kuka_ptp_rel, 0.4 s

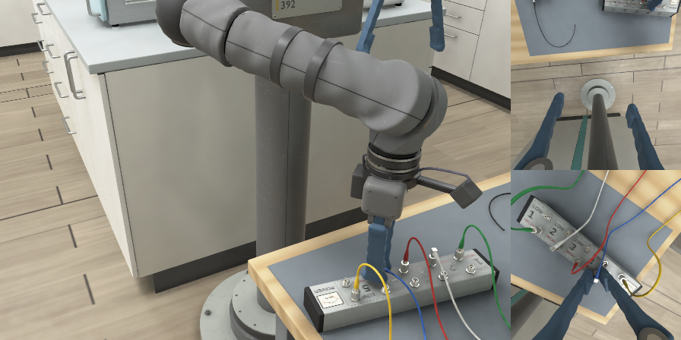R joints 91 25 -103 57 -112 95 -37, 681 -220 55, 0 0 -100, 65 -76 0, 10. L joints 113 19 -92 106 -102 109 -142, 416 2 262, 0 0 -100, -24 -97 0, 124. Camera 1103 -607 546, -77 37 -52, 43 90 -1

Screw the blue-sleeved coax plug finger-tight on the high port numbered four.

R: PTP_REL {A1 -0.45, A2 0.05, A3 1.00, A4 -0.04, A5 -1.11, A6 0.64, A7 14.06}
R: GRIP(0.4)
